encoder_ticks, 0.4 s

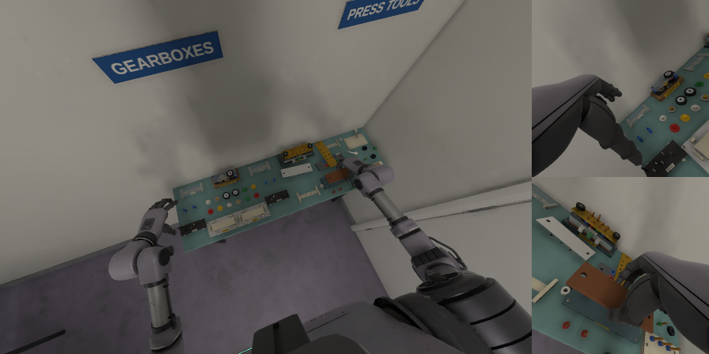R joints -14 37 91 37 -40 1, 403 -493 106, 0 0 -100, 100 0 0, 44, tips 15 16 124, 23 75 125, 5 75 125, -12 42 56, -28 39 51. L joints -14 14 123 22 -58 -7, 435 276 231, 21 -9 -97, -94 24 -23, 96, tips 15 12 123, 26 -105 124, 5 -106 125, -16 -106 122, -40 -102 103. Torso joints 646. Base. Camera 212 -19 933, 34 -13 -93, -35 -94 0
1889,2471,3084,2465,1593,2058,44,15,16,124,23,75,125,5,75,125,-12,42,56,-28,39,51,1887,2210,3449,2298,1383,1972,96,15,12,123,26,-105,124,5,-106,125,-16,-106,122,-40,-102,103,646,0,0,2048

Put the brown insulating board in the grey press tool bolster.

1914,2491,3023,2529,1615,2000,29,17,42,118,22,61,123,5,62,121,-12,42,56,-27,39,51,1887,2209,3449,2297,1382,1972,96,15,12,123,26,-105,124,5,-106,125,-16,-106,122,-40,-102,103,646,0,0,2048
